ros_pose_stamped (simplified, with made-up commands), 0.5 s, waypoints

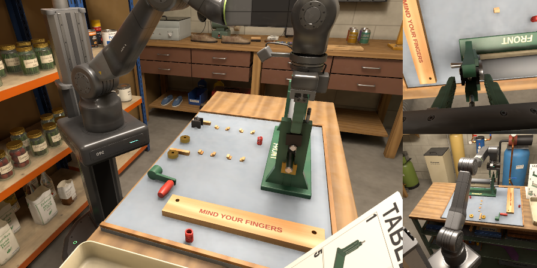R 729 203 198, 0 0 -100, -52 86 0, 48. Base. Camera 1025 -314 468, -68 56 -47, 64 77 -1
pose: {position: {x: 0.7294, y: 0.2030, z: 0.1982}, orientation: {x: 0.268, y: -0.963, z: -0.001, w: 0.002}}
gripper: {position: 0.0477}
base: {forward: 0.0000, left: 0.0000, turn_left: 0.000}

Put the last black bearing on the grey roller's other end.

pose: {position: {x: 0.6827, y: 0.2092, z: 0.2585}, orientation: {x: 0.430, y: -0.903, z: -0.001, w: 0.002}}
